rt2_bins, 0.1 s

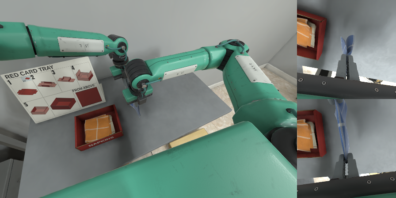R 441 -81 1068, 17 4 -98, 17 -99 -1, 7. L 564 -61 1068, -17 -3 -98, 17 -99 0, 3. Base. Head -19 53. Camera 127 -26 1518, 57 -20 -80, -32 -95 0

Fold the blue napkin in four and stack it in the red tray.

0 127 132 128 128 128 127 244 128 132 129 128 128 128 247 128 128 128 128 128
